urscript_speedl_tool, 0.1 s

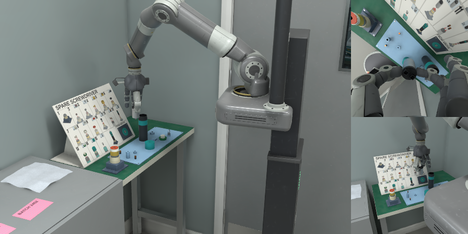R -184 706 2067, 0 100 0, -21 0 98, 28, tips 0 -27 157, 30 95 176, 0 24 160, -30 94 177. Base. Camera 899, 0 34 94, 100 0 0

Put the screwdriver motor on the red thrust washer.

speedl(in_tool([0.138, -0.219, 0.021, 0.00, 0.00, 0.00]), a=5)
rq_move(233)
set_thumb([0.000, 0.000, 0.000])
set_index([0.000, 0.000, 0.000])
set_middle([0.000, 0.000, 0.000])
set_ring([0.000, 0.000, 0.000])
set_base([0.000, 0.000, 0.00])
